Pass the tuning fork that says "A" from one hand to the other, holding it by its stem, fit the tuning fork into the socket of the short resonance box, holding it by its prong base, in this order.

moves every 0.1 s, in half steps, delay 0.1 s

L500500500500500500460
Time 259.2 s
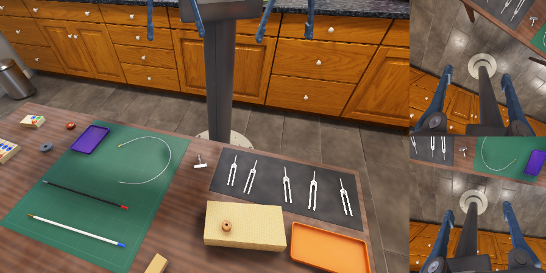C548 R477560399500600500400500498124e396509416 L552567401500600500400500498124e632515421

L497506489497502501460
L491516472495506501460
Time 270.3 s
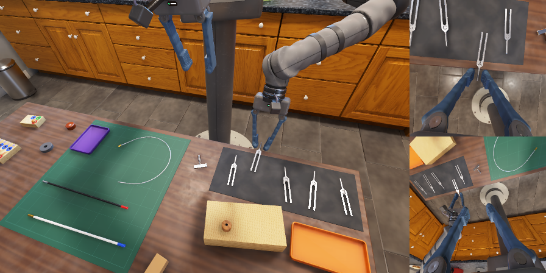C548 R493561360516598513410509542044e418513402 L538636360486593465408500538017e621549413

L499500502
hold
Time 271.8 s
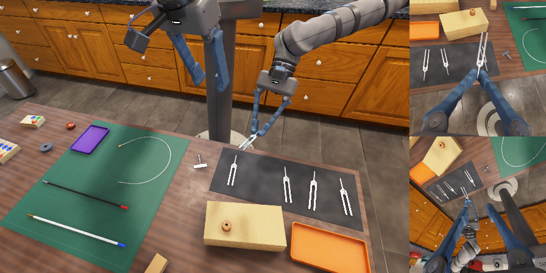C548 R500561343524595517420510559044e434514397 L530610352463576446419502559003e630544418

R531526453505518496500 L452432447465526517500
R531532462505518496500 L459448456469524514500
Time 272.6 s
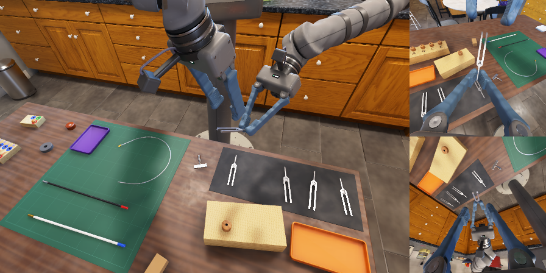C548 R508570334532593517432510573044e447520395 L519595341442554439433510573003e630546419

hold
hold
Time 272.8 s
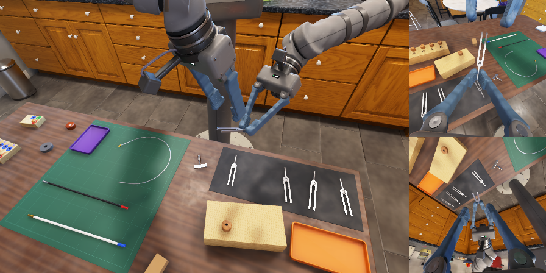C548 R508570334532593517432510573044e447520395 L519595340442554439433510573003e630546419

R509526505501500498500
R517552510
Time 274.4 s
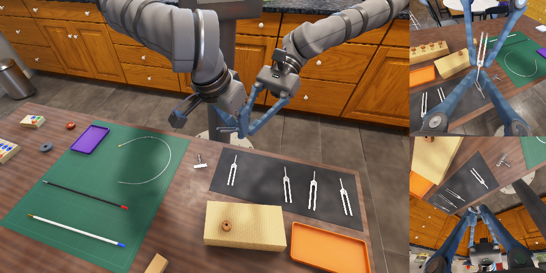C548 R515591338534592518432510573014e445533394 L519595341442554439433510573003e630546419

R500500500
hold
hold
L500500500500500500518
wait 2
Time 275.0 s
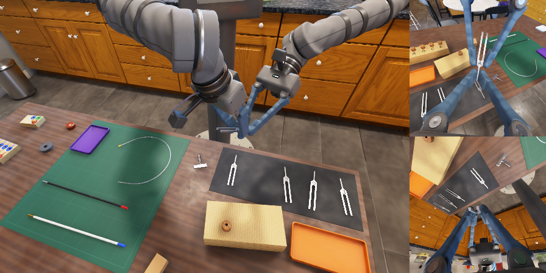C548 R515591337534592518432510573014e445533394 L519595341442554439433510573003e630546419

hold
hold
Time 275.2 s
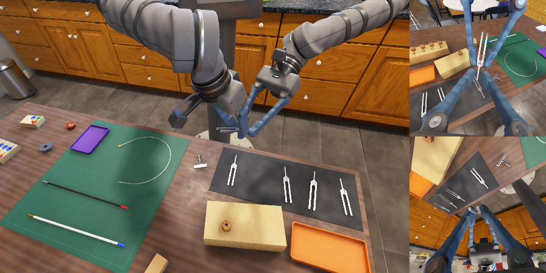C548 R515591338534592518432510573014e445533394 L519595340442554439433510573024e630546419

hold
R498500496496496502500 L509498508500500500512
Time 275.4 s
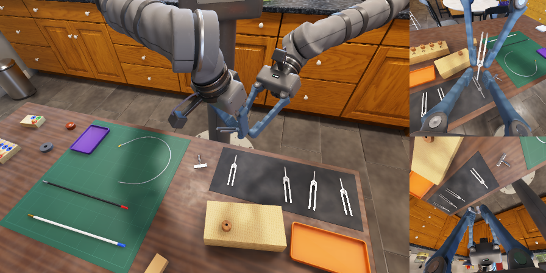C548 R515591338534592518432510573014e445533394 L519595340442554439433510573024e630546419

R494498490490492506500 L527492522
R491498479483484509500 L552486530
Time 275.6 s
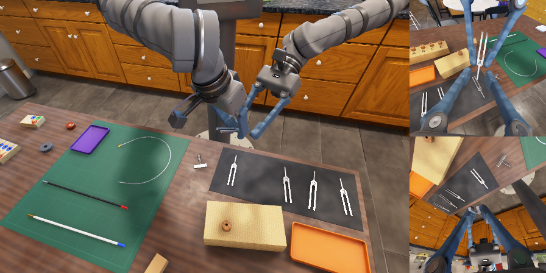C548 R515591337533593518432511572014e445533394 L520595341442554439433510573036e630546419

R488498468478480510500 L574482528
R486502453472476512500 L584486514500500500540
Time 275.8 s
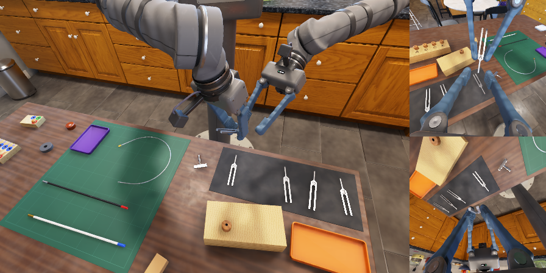C548 R514591336530594515428512568014e446532394 L524594344442554439433510573036e633545422

R483504442470472513500 L583494492500500500540
R484508435469470514500 L571500476500500500540
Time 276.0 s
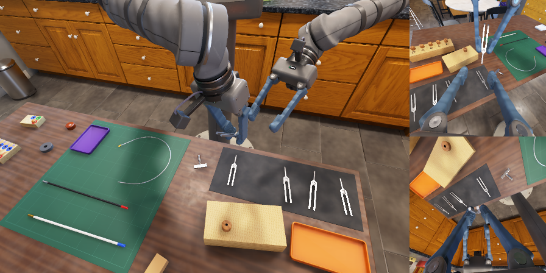C548 R513591332526596509423515562014e447531394 L531593345442554439432510573065e638543426

R482510430468470516500 L555504469500500500540
R484510431466470515500 L535504474500500500540
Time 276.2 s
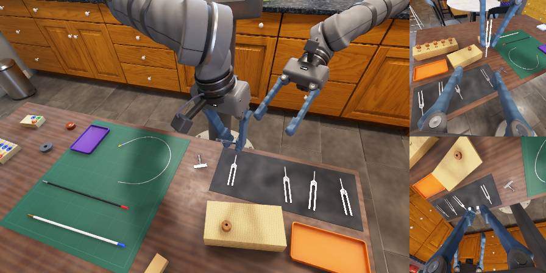C548 R511592326522598503417517554014e450530394 L537593343442554439432510573076e641541429

R485512429466470515500 L519502483500500500540
R485514429466470515500 L507500492500500500537
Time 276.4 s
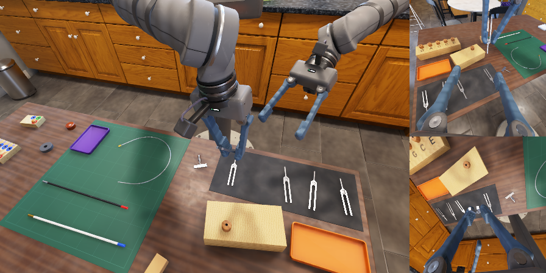C548 R510593320517598495412518545014e453529394 L540593340442554439432510573100e642540430

R487516430466470515500
R486518432466470515500 L500500500
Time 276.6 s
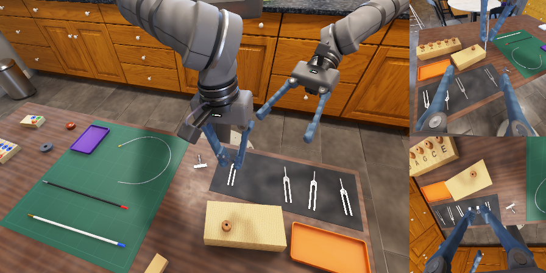C548 R509594315514598488408517535014e456529394 L541593340442554439433510573116e642539430

R488518433466470515500
R488520433466470515500
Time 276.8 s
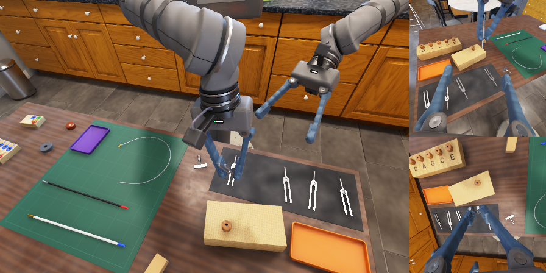C548 R508595309511597479405516525014e457530394 L541593340442554439432510573124e642539430

R489524434467470513500
R490528437467470513500
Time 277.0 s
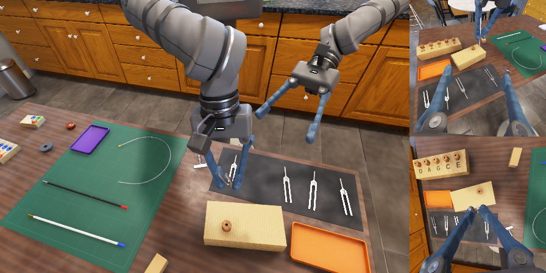C548 R506597303509595471402514515014e458531394 L541593340442554439432510573124e642539430

R491530439467470513500e490536501
R491530447467472513500
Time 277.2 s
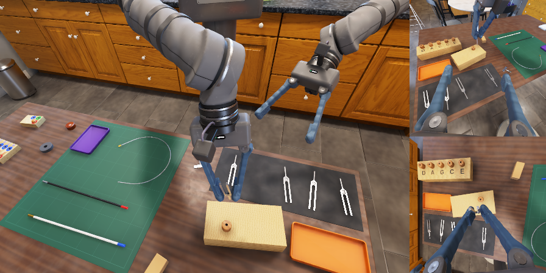C548 R506599298508593464401511505014e458533394 L541593340442554439432510573124e642539430

R493532459470474513500
R496530470473476510500
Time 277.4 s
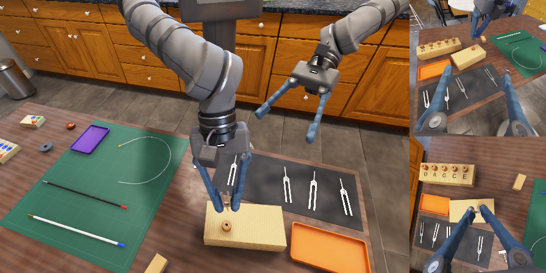C548 R505602294508589456400507496014e458536394 L541593340442554439432510573124e642539430

R498526483478480510500
R500518491483486506500
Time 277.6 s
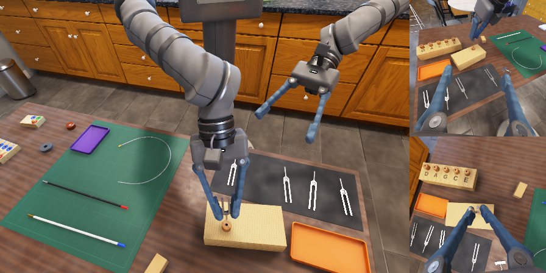C548 R504604291508586450401503489014e455539394 L541593340442554439432510573124e642539430

hold
hold
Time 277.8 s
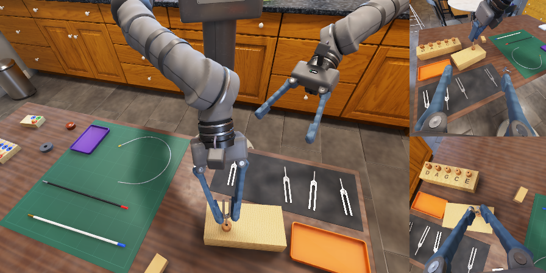C548 R504606291508584446401500485014e453540394 L541593340442554439432510573124e642539430

R500500500500498500500
hold
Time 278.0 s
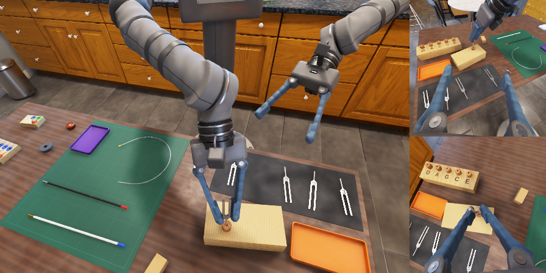C548 R505606291509583445401500485014e451541394 L541593340442554439432510573124e642539430

hold
hold
